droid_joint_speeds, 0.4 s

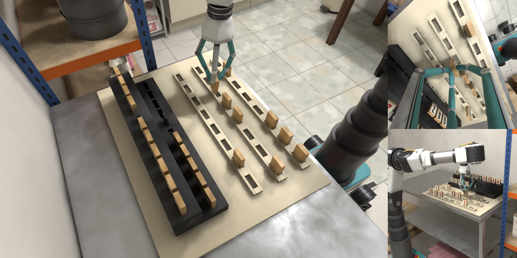R joints 114 67 -118 113 -89 76 105, 458 -283 915, 7 0 -100, -48 88 -3, 6, tips 0 -7 198, 13 9 200, -5 1 197. Torso joints 337. Base. Camera 749 209 1457, -23 -53 -81, -89 46 -5

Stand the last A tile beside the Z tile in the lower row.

[0.07, -0.44, 0.09, -0.54, 0.30, 0.08, -0.17, 1.00, 0.000, 0.000, 0.000, 0.002, -0.003, -0.002, 0.001, 0.003, -0.001, -0.001, 0.000, 0.000, 0.000]
